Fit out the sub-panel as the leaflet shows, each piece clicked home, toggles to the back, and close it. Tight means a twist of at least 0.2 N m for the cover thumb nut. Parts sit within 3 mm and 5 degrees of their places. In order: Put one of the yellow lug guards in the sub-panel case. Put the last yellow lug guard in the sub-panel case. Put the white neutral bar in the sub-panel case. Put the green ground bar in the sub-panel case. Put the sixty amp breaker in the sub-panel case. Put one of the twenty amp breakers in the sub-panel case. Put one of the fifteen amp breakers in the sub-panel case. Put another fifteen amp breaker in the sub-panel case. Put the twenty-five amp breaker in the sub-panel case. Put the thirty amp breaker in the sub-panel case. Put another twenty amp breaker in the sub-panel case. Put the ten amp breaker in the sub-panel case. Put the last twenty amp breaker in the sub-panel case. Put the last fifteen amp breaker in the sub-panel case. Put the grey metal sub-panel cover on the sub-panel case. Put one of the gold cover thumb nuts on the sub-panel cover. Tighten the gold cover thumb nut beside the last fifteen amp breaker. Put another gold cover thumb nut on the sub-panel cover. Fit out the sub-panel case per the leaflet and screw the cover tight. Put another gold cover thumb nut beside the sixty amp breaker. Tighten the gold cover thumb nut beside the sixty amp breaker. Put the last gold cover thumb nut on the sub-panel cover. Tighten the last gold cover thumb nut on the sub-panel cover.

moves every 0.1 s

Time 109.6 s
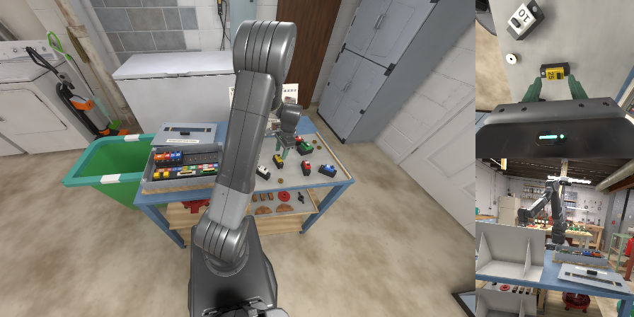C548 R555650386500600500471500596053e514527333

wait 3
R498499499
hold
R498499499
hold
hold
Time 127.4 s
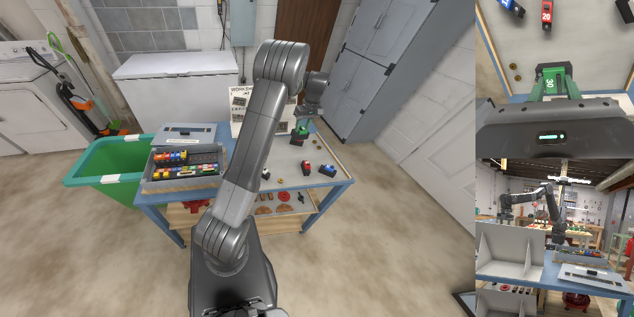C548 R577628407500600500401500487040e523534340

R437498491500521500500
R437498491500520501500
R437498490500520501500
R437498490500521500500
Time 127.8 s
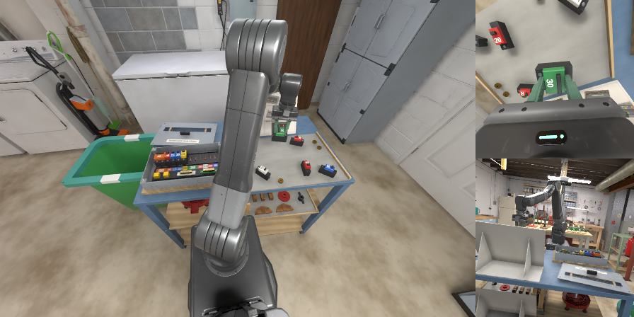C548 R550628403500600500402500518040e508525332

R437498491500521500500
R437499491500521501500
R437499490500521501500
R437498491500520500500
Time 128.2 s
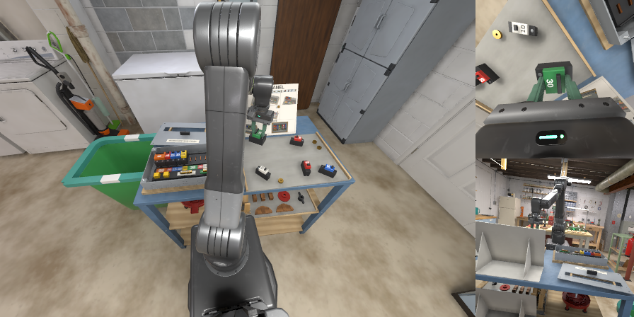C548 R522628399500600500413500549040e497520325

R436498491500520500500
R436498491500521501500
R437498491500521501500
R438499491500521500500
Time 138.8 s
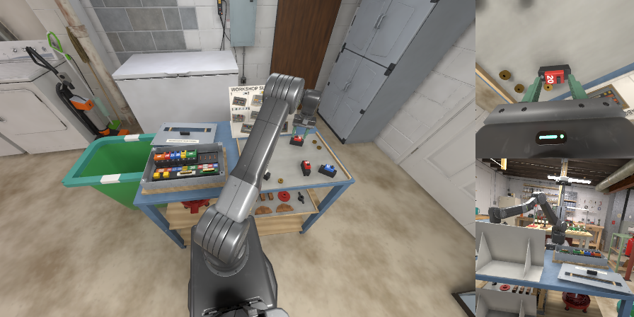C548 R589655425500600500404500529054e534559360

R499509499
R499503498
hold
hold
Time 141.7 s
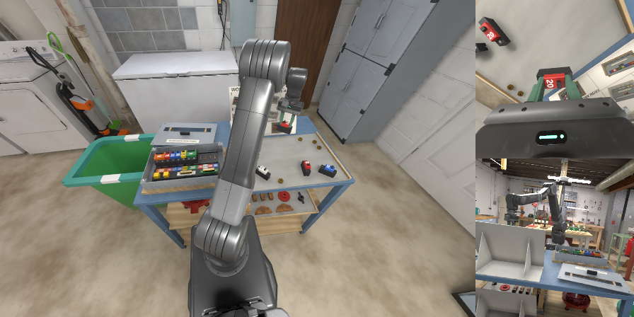C548 R559628418501600500414501551039e516535345

R438499483500515500500
R438498483500514501500
R439498483500514501500
R439499483500515500500
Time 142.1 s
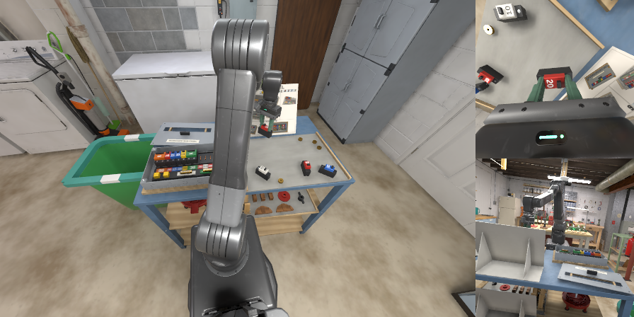C548 R533628410500600500427500569039e503526336

R438499483500515500500
R438498483500514501500
R438498484500514501500
R439499484500515500500
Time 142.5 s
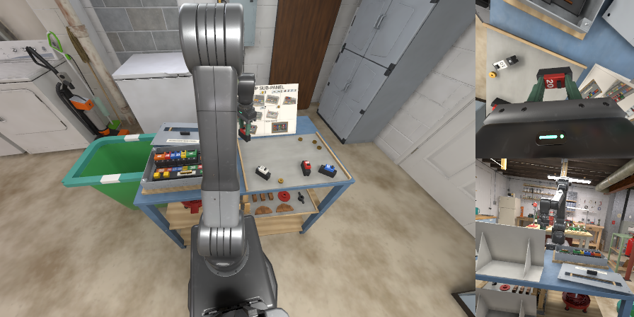C548 R506628403501600500444500583039e492521327

R439499484500515500500
R438499483500515501500
R438499483500515501500
R439499484500514501500
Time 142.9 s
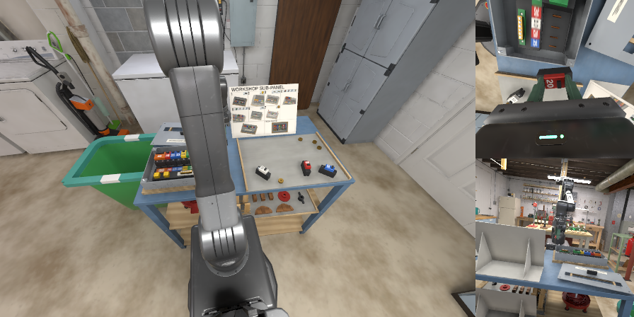C548 R479628396501600500465500594039e483518320

R440499484500514501500
R443499485500514500500
R452500488500511500500
R463502491500509501500
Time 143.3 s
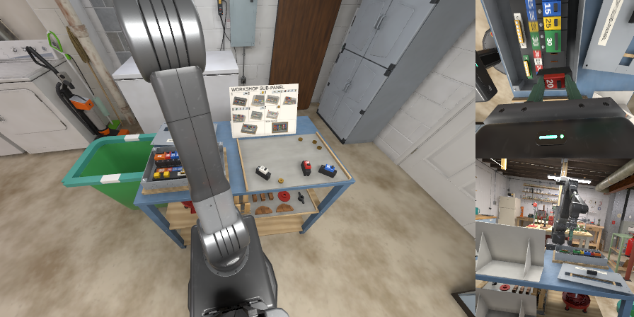C548 R456629390501600500483500599039e475518316

R478511494
R490519497500502501500
R497518499
R500512500
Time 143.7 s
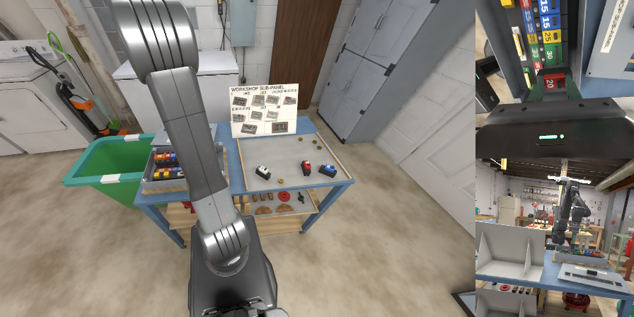C548 R451636389500600500486500599039e471519318

R501506499
R501501499
hold
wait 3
R501499499
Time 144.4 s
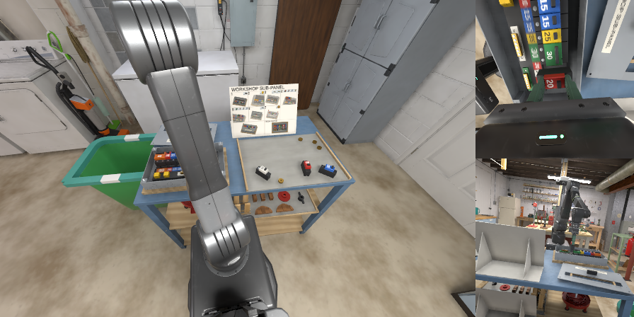C548 R451637389500600500486500599039e471520320

R502499499
hold
hold
hold
R500506500
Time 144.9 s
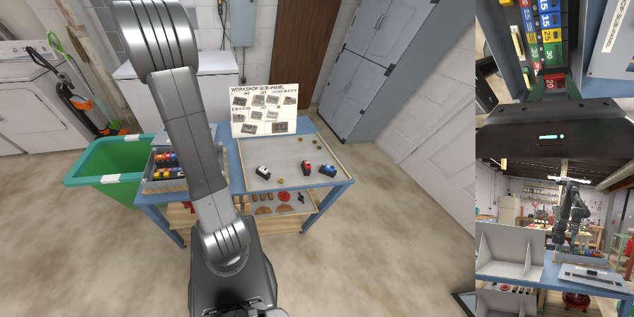C548 R452637389500600500486500599039e471520320

R499513500
R499520499
R499524499
R499522499
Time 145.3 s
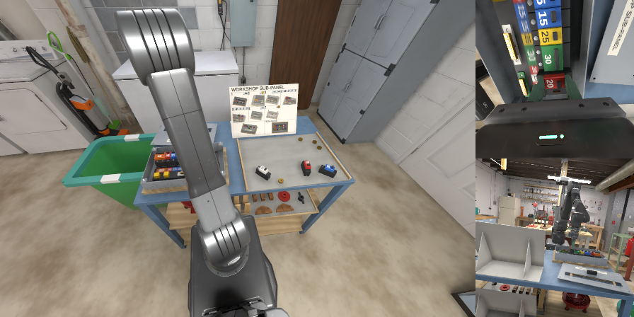C548 R451647389500600499486501599039e468522324

R499517499
R500511499
R501508499
R501508499
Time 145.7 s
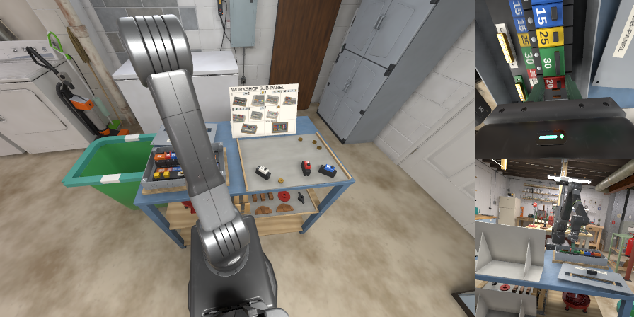C548 R451652389500600500486500599039e466524328

R500509500
R500508500
R500510500
R500512500
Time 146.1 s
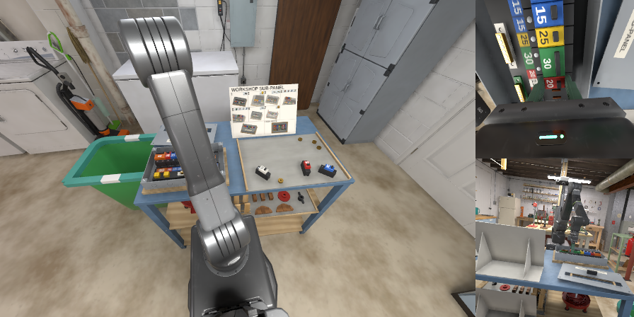C548 R451652389500600500486500599039e465525329

R500513500
R500511500
R500509500
R500503500
R500498500
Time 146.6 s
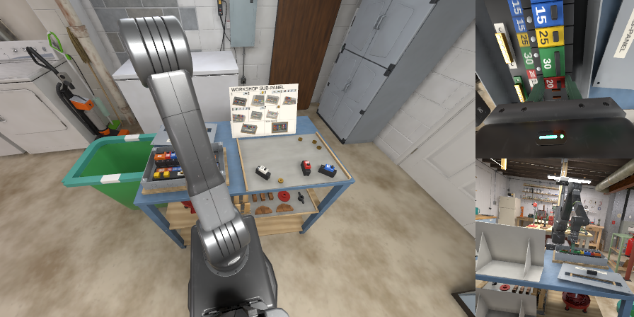C548 R451652389500600500486500599039e466525329

R500497500
hold
R500496500
hold
R500497500
R500498500
R500499500500500500514
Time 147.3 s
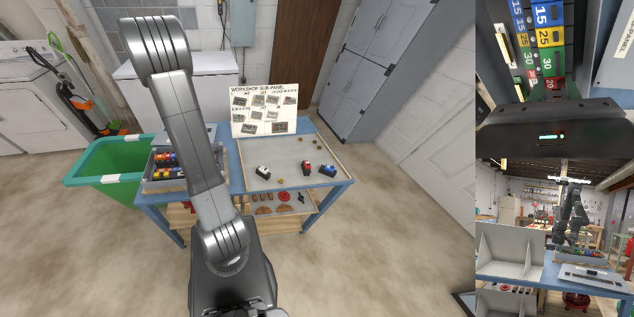C548 R451652389500600500486500599039e466525328

R500500500
hold
hold
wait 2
R501492499
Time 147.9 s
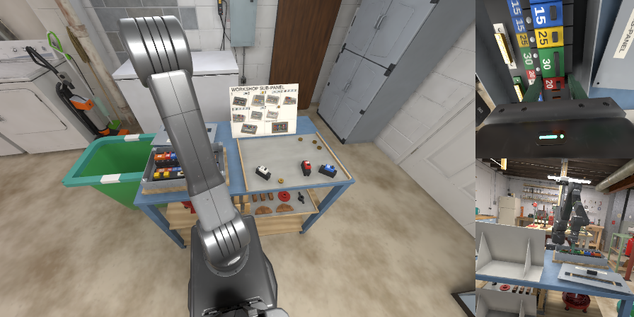C548 R451652389500600500486500599053e466525328

R501484499
R501474498
R502469498
R510475496500498500500
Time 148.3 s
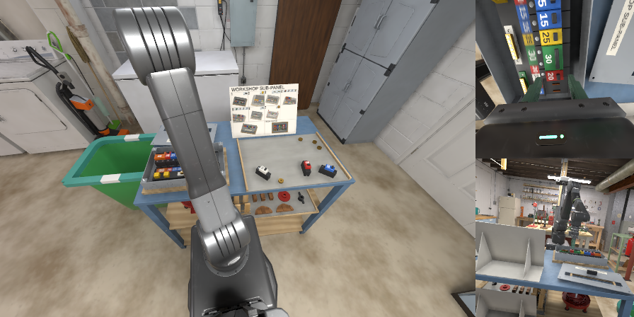C548 R451642389500600500486500599053e469521322

R520486494500495500500
R534494490500491500500
R547497486500488500500
R556499483500486500500
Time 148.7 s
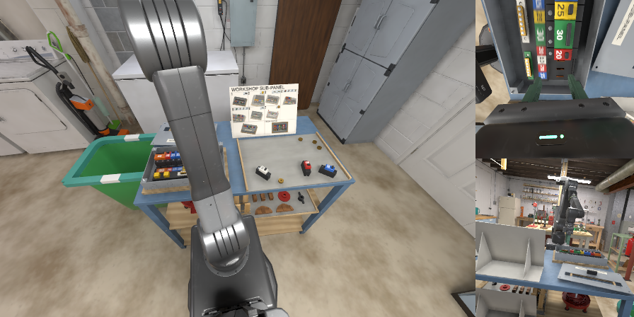C548 R465638385500600500474500597053e477518317

R560500482500485499500
R561500482500485499500
R561499482500485499500
R561499482500484499500
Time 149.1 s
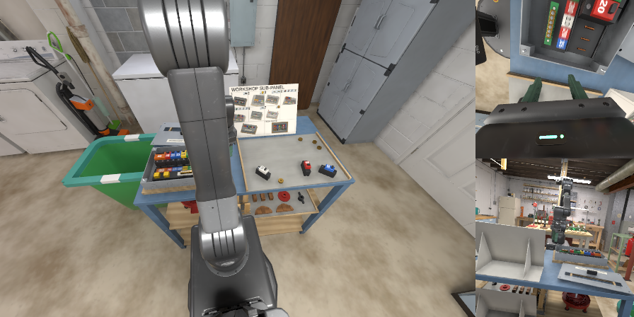C548 R492638378500600500453500588053e487515311

R561500482500484499500
R561500481500485499500
R560500482500485499500
R553502484499486499500
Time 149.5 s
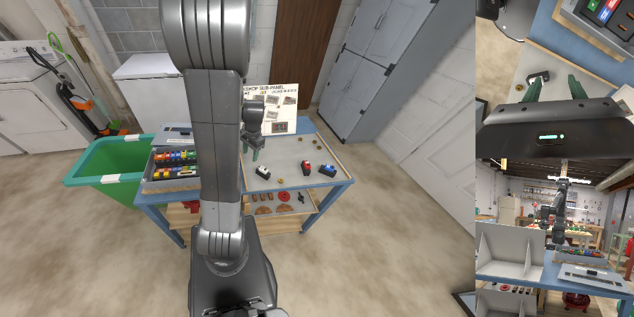C548 R518638370500600501433499574053e495514309

R543506487499489499500
R529515491500493499500
R516523495500496499500
R507523498
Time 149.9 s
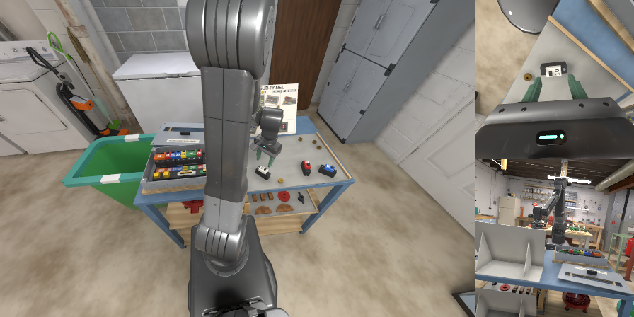C548 R532644366500600500425500566053e500516314

R502518500500499500500
R499510500
R499503499
hold
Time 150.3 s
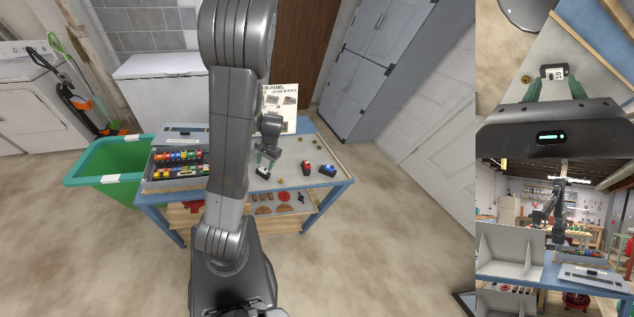C548 R533650366500600500424500565053e502518318

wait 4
R499500500
hold
hold
hold
R499506500
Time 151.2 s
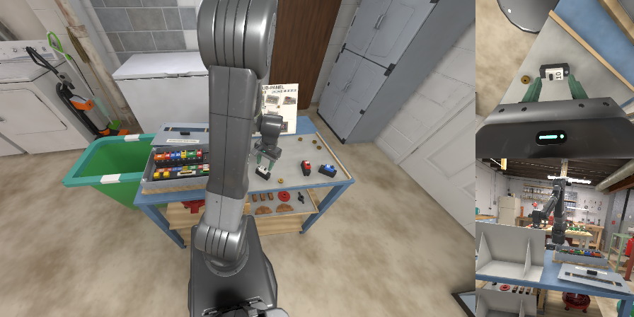C548 R532650366500600500424500565053e502518319

R499513500
R500518500
R500519499
R500513499
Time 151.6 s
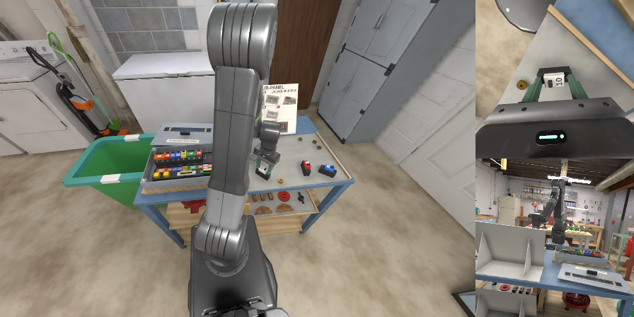C548 R532658366500600500424500565053e504521325

hold
hold
R499499499500500499460
R499500499500500499460
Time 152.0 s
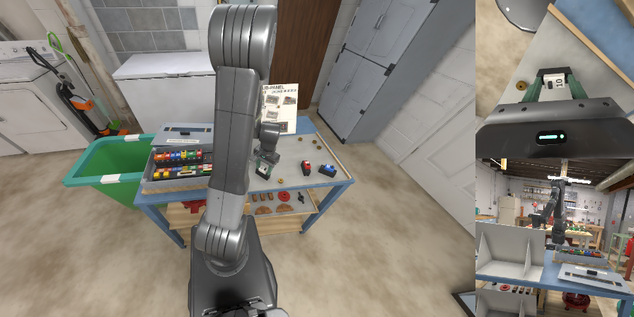C548 R532658366500600500424500565050e504521326

R499500500500500500460
R500499500500500500460
hold
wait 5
R499493499
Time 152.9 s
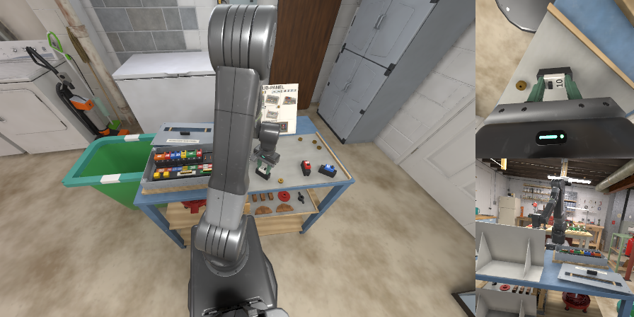C548 R532658366500600500424500565039e504521326

R499484499
R500472499
R500461499
R499456499
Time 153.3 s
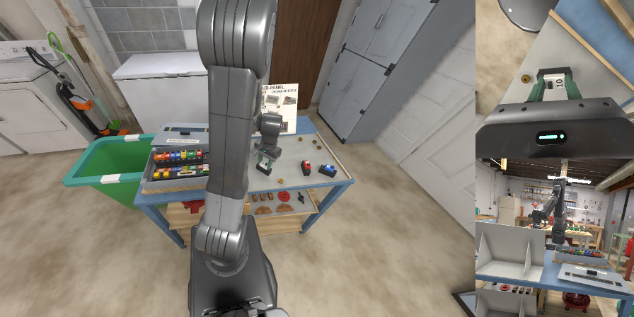C548 R533647366500600500424500565039e501517316

R499456499
R498462500500499500500
R495469501500496500500
R486482504500487500500
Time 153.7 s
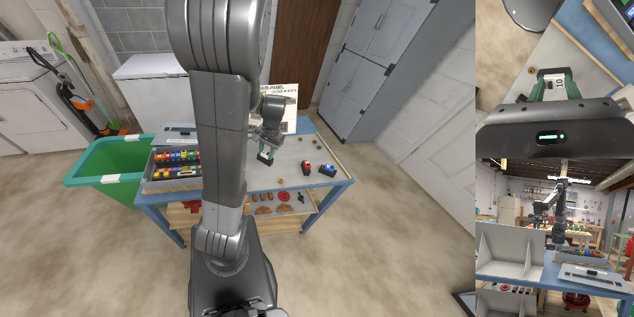C548 R531630367500600500422500563039e497513303

R476493508500478500500
R464498512500468500500
R456499514500460501500
R452499514500456501500
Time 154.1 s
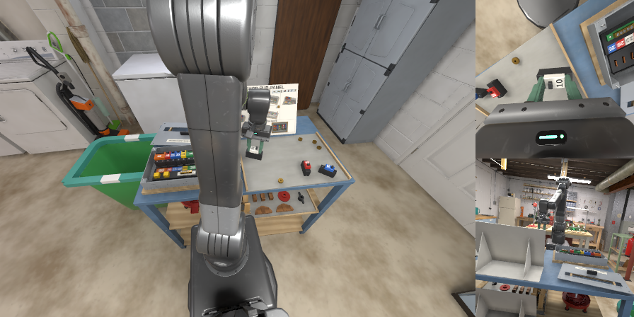C548 R517628371500600500402500521039e493512302

R451500515500455500500
R451500515500454500500
R451500516500454501500
R451499516500455501500
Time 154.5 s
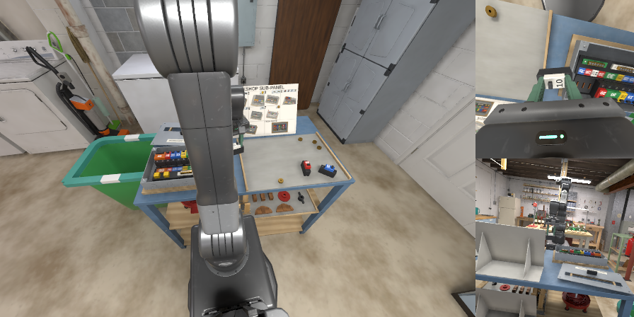C548 R496628378501600500411501453039e488513305

R451499515500455501500
R451500515500454501500
R451500516500455501500
R453500515500457501500
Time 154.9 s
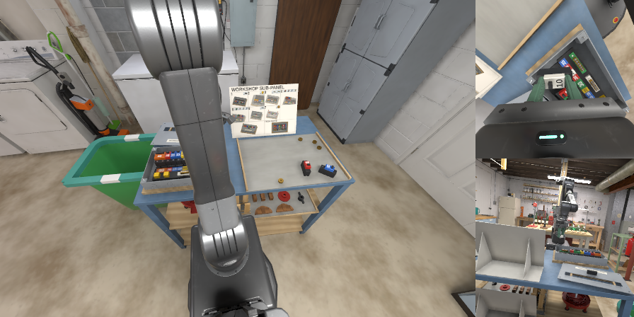C548 R474628384500600500461500408039e482515310

R457500514500460500500
R466502511500468500500
R477507507500478501500
R489515503500489501500
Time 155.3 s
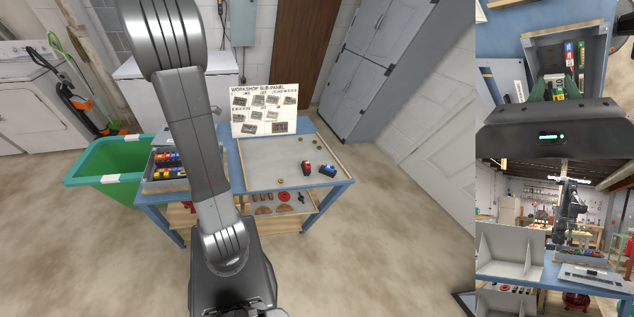C548 R459630389500600499510499400039e476518316

R496520501501496501500
R499516499
R501508499500500500500
hold
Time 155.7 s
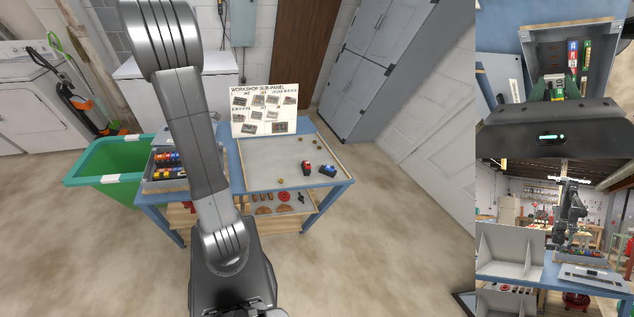C548 R458637390500600500513500401039e473519320

hold
R500499499
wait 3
R501499499
R502499498
hold
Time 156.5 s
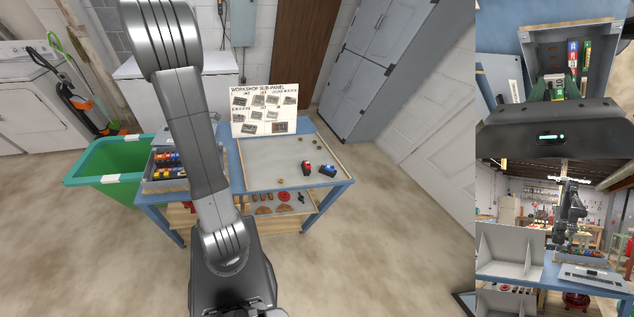C548 R458637389500600500513500401039e473519320

hold
hold
R500505500
R501513500
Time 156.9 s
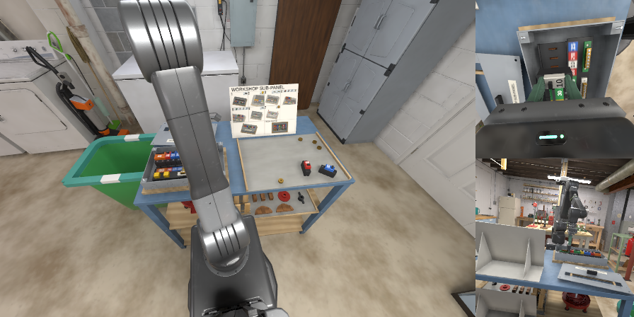C548 R458639390500600500513500401039e473520320

R500520500
R499523500
R499521499
R499517498
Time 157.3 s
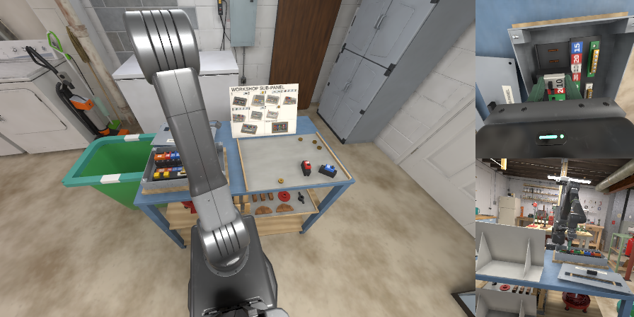C548 R458649390500600500513500401039e470523326

R500512498
R501508499
R501507499
R500506499
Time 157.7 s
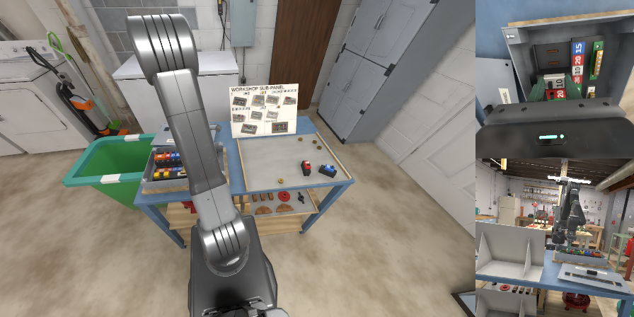C548 R457652390500600500513500401039e469524329

R500509499
R500511499
R501512499
R501513499
R501511499
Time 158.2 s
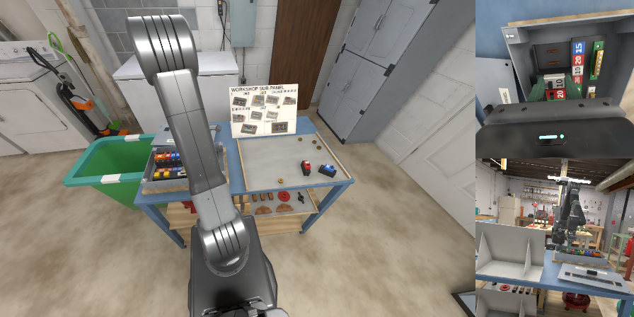C548 R457652390500600500513500401039e468525330

R501509499
R501503499
R501498499
R501497499
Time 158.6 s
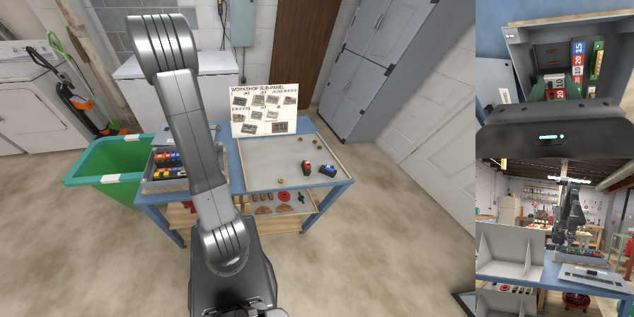C548 R458652390500600500513500401039e469524328

hold
hold
R501498499
R501499499500500500514
R501500499
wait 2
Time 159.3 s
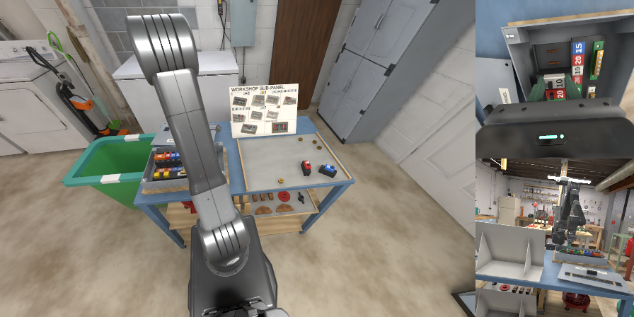C548 R458652390500600500513500401047e469524329

hold
hold
R500499499
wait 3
R500493499
R500485499
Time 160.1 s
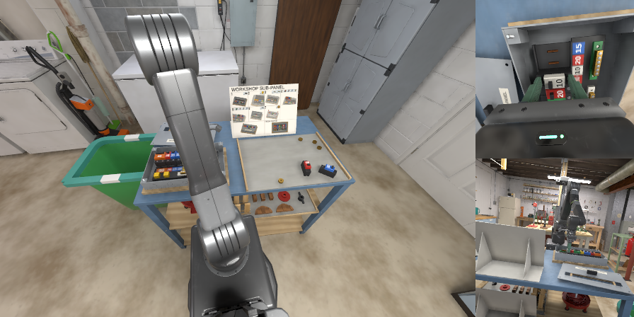C548 R457651389500600500513500401053e469524328

R501475499
R503469499
R510474498
R520485497
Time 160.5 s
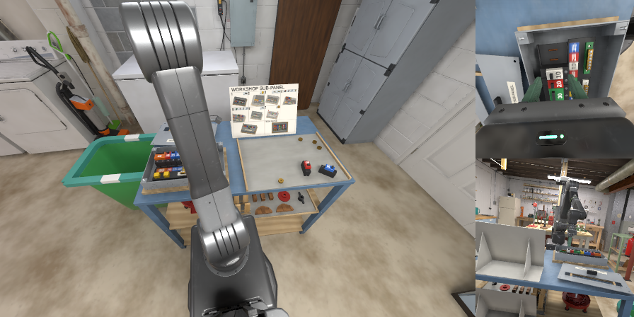C548 R459640389500600501513501401053e473520321

R535494495499501500500
R549498493499502500500
R558499492500502500500
R561499492501502499500
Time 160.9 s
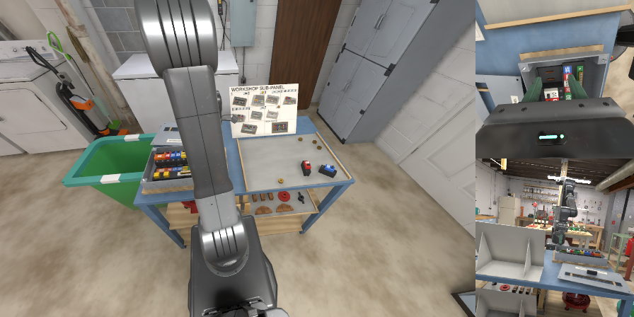C548 R479638387499600500511500401053e481518318

R563500491500502499500
R563500491500503500500
R563500492
R563500492500502499500
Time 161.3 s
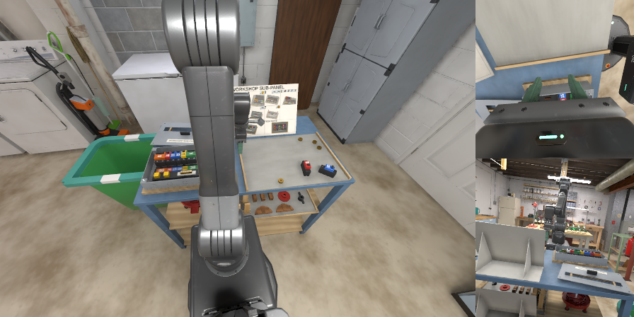C548 R506638384499600500508500400053e491517318

R563500491500502499500
R564500491500502499500
R564499492500502499500
R563499492500502499500
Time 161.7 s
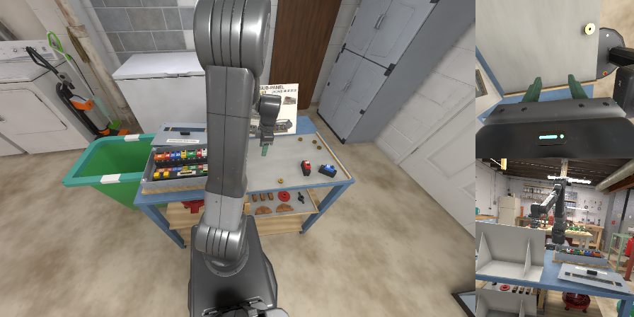C548 R534638381499600500504500400053e502518320

R563500492500503499500
R563500492
R563500492500502499500
R563499492500502498500
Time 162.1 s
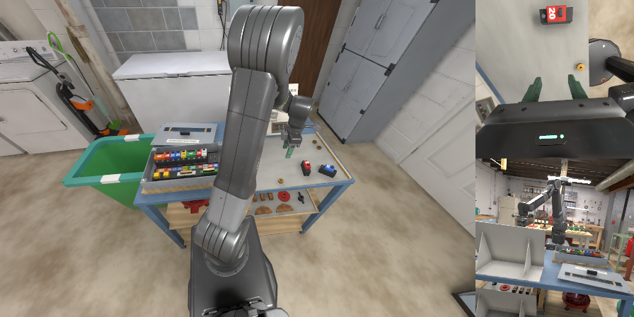C548 R562638378499600500501500400053e514522323

R559500492500502498500
R553502493500502499500
R540509495
R527517496500501499500
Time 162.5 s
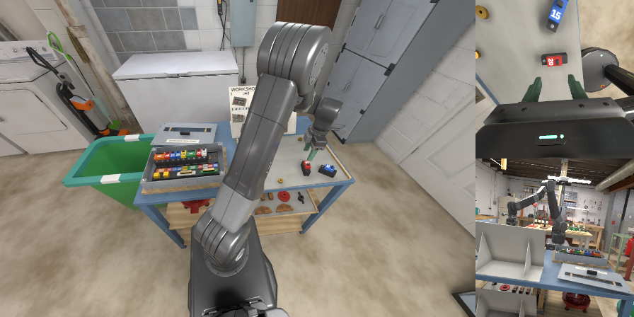C548 R584640375499600500498500400053e527527327

R513523498
R504523499
R500515500
R499506500
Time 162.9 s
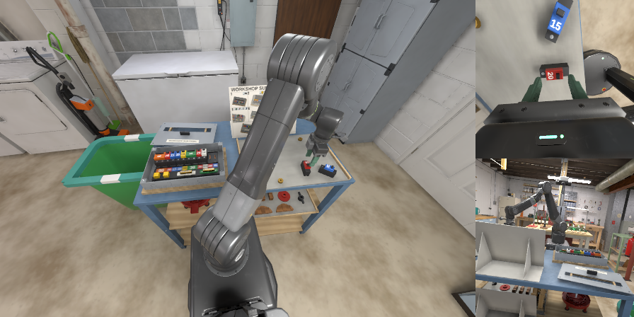C548 R588649375500600500497500400053e532531331

R498501499500500500500
hold
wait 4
R499499500
R498499500
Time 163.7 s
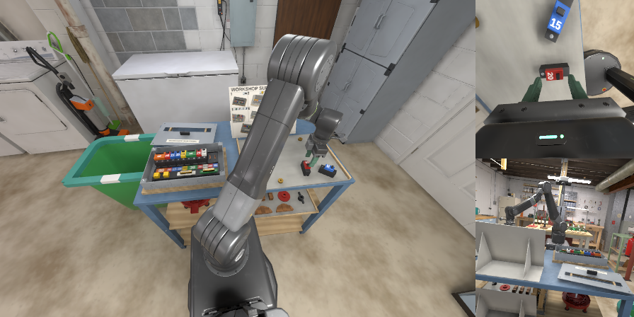C548 R588650375500600500497500400053e532532331

hold
R499499499
hold
R500500499
R500506499
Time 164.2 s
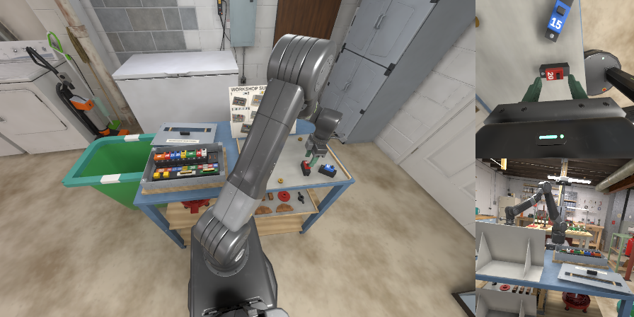C548 R588650375500600500497500400053e532532331

R500513499
R500518500
R499519500
R499512499
